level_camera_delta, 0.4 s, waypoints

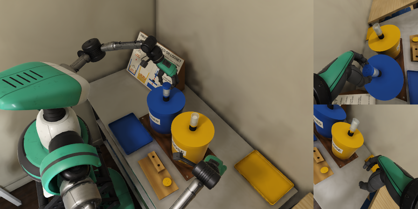R 177 813 361, -3 100 -3, 56 4 83, 44, tips 15 17 124, 24 76 125, 7 76 125, -10 40 66, -21 39 59. L 48 788 812, -4 100 3, -93 -5 36, 35, tips 14 -21 124, 24 -71 126, 6 -71 125, -10 -44 56, -22 -41 51. Base. Camera 1898, 0 76 65, 100 0 0

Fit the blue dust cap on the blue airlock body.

R500500500t500501500i500500500m500499500r500500499l501500499 L501501499496500492485t504470491i498518495m500514495r500500500l500500500 B500500500
